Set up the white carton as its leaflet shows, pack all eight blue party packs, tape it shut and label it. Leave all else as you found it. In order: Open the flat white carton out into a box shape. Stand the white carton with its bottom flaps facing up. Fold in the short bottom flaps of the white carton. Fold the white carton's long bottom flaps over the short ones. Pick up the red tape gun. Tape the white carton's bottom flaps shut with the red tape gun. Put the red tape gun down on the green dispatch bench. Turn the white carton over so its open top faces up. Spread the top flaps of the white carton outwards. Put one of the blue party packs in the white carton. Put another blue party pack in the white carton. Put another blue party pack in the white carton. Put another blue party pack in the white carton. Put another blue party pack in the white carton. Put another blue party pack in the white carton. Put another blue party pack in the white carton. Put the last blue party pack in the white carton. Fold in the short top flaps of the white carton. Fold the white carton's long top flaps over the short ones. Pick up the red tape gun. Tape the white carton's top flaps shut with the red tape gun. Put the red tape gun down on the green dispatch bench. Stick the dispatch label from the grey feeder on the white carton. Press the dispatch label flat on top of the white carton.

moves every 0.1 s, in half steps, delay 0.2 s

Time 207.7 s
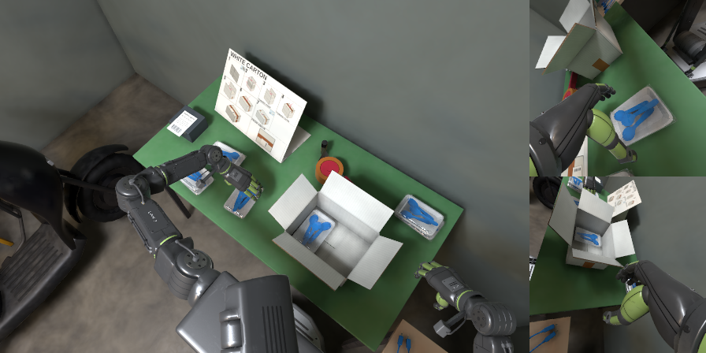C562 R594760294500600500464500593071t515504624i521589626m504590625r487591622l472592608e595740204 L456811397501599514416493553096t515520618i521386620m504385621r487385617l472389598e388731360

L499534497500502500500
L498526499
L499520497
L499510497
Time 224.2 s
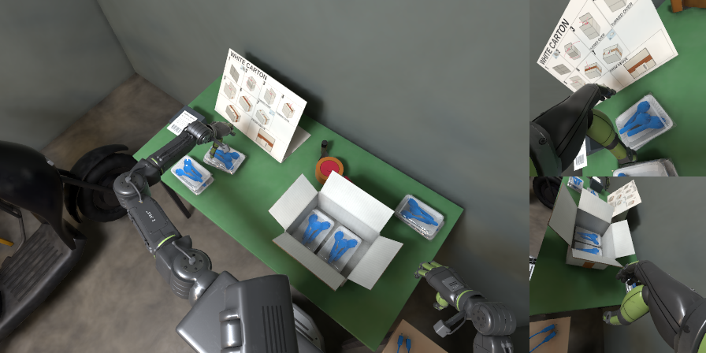C562 R594761294500600500464500593071t515504624i521589626m504590625r487591622l472592608e595740204 L439794441486599501444493418096t516520618i521387621m504386621r487385617l472388597e388727361

L499498497
hold
L497510498
L493534500500498500500
L491556504
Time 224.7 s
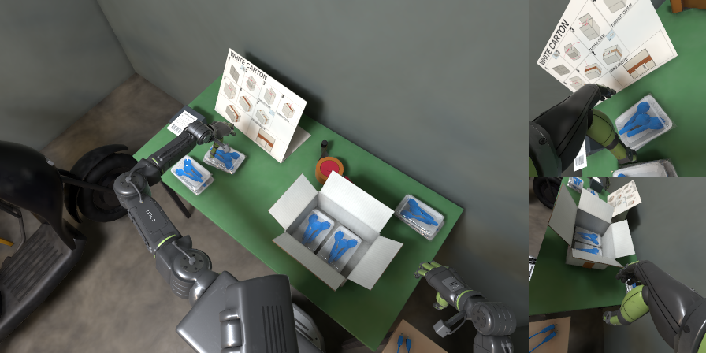C562 R594760294500600500464500593071t515504624i521589626m504590625r487591622l472592608e595740204 L439794441486599501444493418096t516520618i521387621m504386621r487385617l472388597e388727361

L490570506
L494568503
L496558500
L499544497
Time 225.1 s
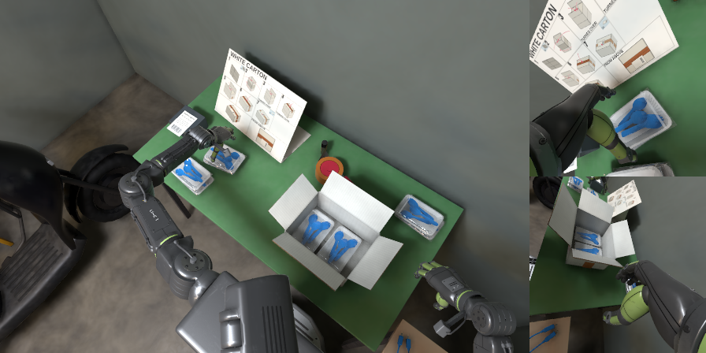C562 R594760294500600500464500593071t515504624i521589626m504590625r487591622l472592608e595740204 L438805442486599501444493417096t516520618i521387621m504386621r487385617l472388597e391730362

L499530497
L499516497
hold
hold
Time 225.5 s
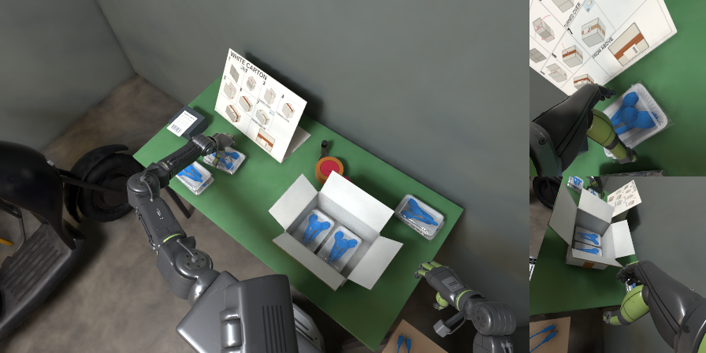C562 R594760294500600500464500593071t515504624i521589626m504590625r487591622l472592608e595740204 L438816442486599501444493417096t516520618i521387621m504386621r487385617l472388597e394734364

Lt499497502i500506502m500505503r500505503l500505504
hold
Lm500505503r500505503
Lt500496502r500503502l500503502
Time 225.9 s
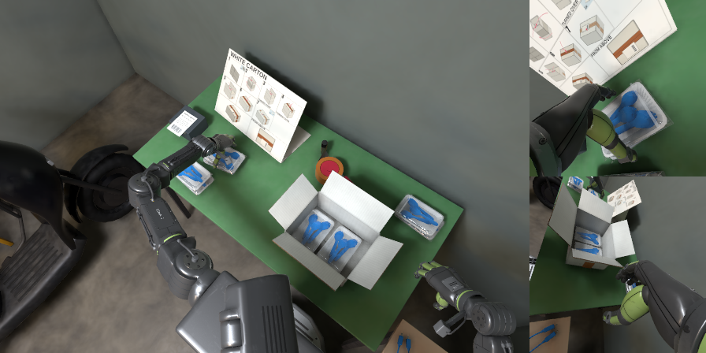C562 R594760294500600500464500593071t515504624i521589626m504590625r487591622l472592608e595740204 L437817442486599501444493417096t515519619i521391623m504388622r487387618l472390598e394735364

Lt500497501i500502501m501500500r500509502l500506504
Lt501493502i500504502m500501500
Lt501493502
Lt500493502i500505501m500502500r500503500l500503501
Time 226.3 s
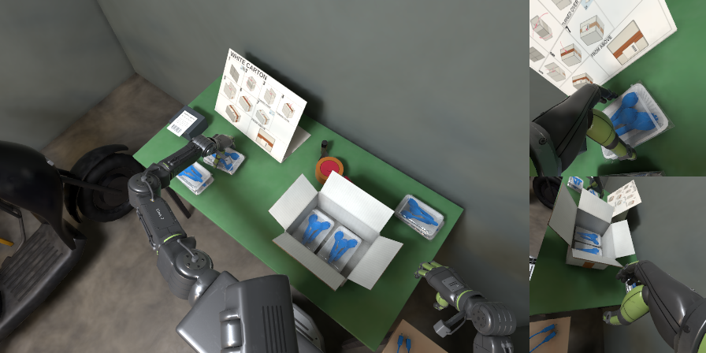C562 R595761294500600500464500593071t515504624i521589626m504590625r487591622l472592608e595740204 L437817442486599501444493417096t515517620i521396625m504391624r487395621l472396602e394735364

Li500506502
hold
hold
hold
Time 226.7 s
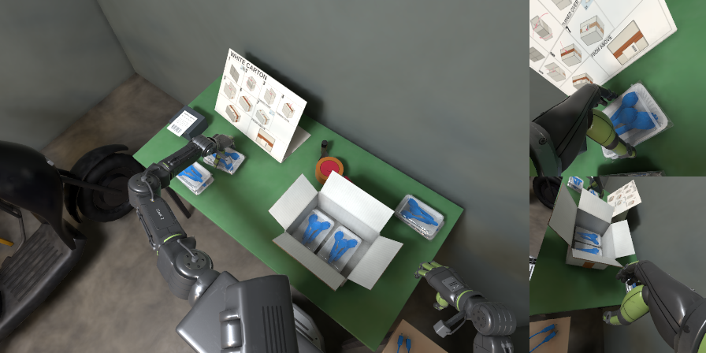C562 R595761294500600500464500593071t515504624i521589626m504590625r487591622l472592608e595740204 L437817442486599501445493417096t515514621i521397625m504393624r487400622l472400604e394735364

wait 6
L501496498
L501482498
L498462499t501496501
L498438499
L499426497
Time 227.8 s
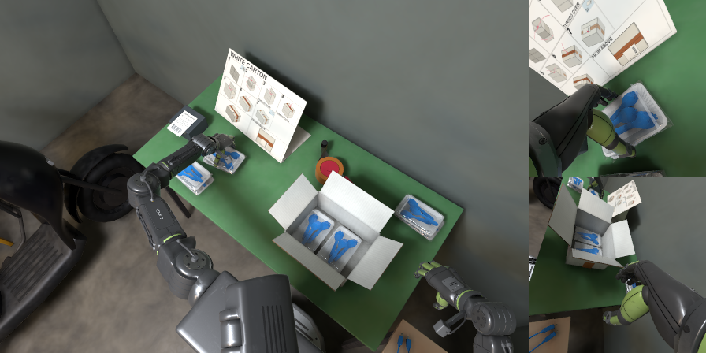C562 R595761294500600500464500593071t515504624i521589626m504590625r487591622l472592608e595740204 L438814442486599501444493417096t515514622i521397625m504393624r487400622l472400604e394734364

L499420497
L499424497
L501438498
L501458498
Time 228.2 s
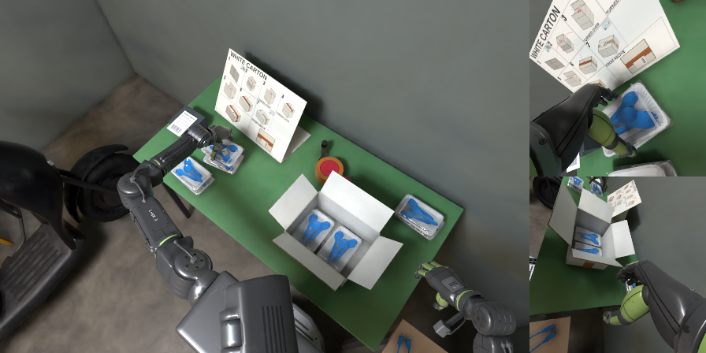C562 R594760294500600500464500593071t515504624i521589626m504590625r487591622l472592608e595740204 L437799442486599501444493417096t516514622i521397625m504393624r487400622l472400604e390729362

L498476499
hold
hold
hold
